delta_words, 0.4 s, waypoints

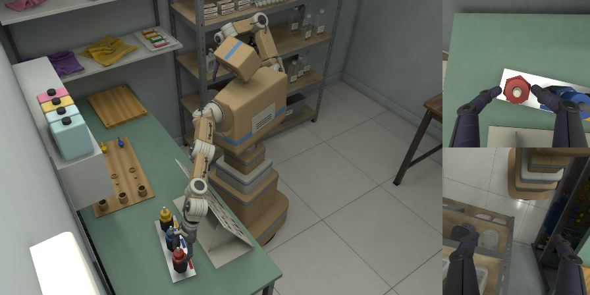R 1 1162 1891, 0 100 0, -68 0 -73, 126, tips 0 -74 146, 0 74 147. L -172 1283 777, -33 91 -24, -59 0 81, 50, tips 0 34 146, 0 -33 146. Base. Camera 1400, 0 68 73, 100 1 0

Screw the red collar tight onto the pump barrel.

R right 0 tipaway 0i500500500 L left 2 up 1 away 2 ccw 29 open 1t500500500i500500500 B500500500
